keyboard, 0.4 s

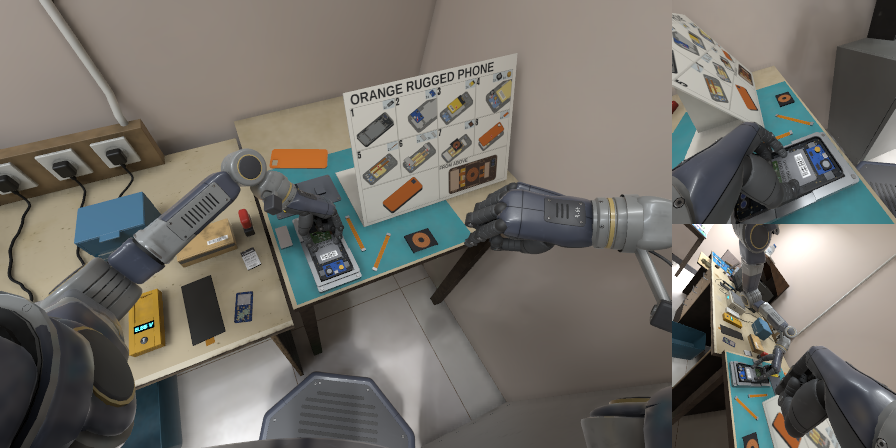R 204 382 226, -37 89 27, -88 -43 20, 0, tips 21 44 80, 17 48 124, 6 43 74, -10 40 66, -22 39 60. L -24 572 332, 16 91 -39, -93 1 -37, 22, tips 16 -21 124, 15 -72 125, 7 -45 63, -10 -43 56, -22 -42 51. Base. Head 6 56. Camera 603, 0 83 56, 100 0 0

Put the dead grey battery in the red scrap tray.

L> a8 r22 w20 q1 x15 thumb 0 1 0 index 0 -2 1 middle 0 0 3 ring 0 1 2 little 1 1 2
